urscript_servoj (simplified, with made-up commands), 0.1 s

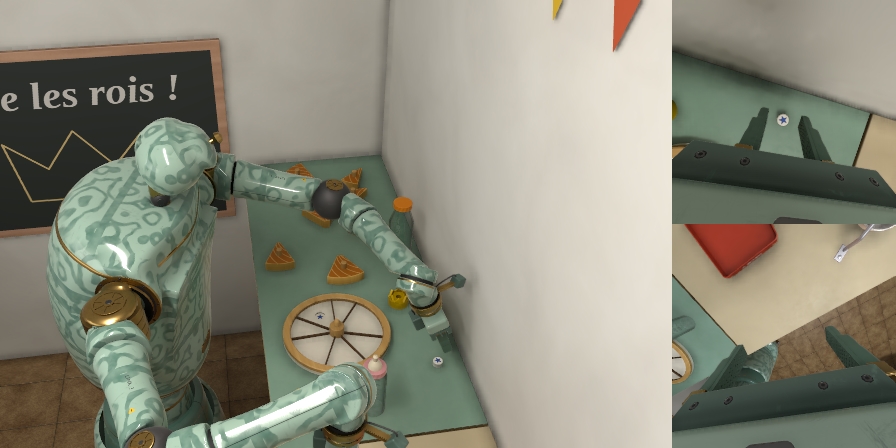R joints 107 63 -78 89 -138 134 157, 523 -410 251, 0 0 -100, 0 -100 0, 110. L joints 94 7 -93 56 -143 91 -131, 684 82 80, 34 14 -93, 37 -93 0, 43. Torso joints 242. Base. Camera 602 -1085 1293, -11 78 -61, 99 14 1
right: servoj([1.8602, 1.1004, -1.3676, 1.5538, -2.4044, 2.3376, 2.7377])
right: rq_move(0)
left: servoj([1.6375, 0.1237, -1.6197, 0.9762, -2.4887, 1.5820, -2.2947])
left: rq_move(155)
set_torso([0.242])
set_base([0.000, 0.000, 0.0000])

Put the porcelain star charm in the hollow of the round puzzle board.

right: servoj([1.8610, 1.1004, -1.3678, 1.5537, -2.4046, 2.3384, 2.7371])
left: servoj([1.6472, 0.1203, -1.6536, 0.9701, -2.4528, 1.5526, -2.2758])
set_base([0.000, 0.000, 0.0003])
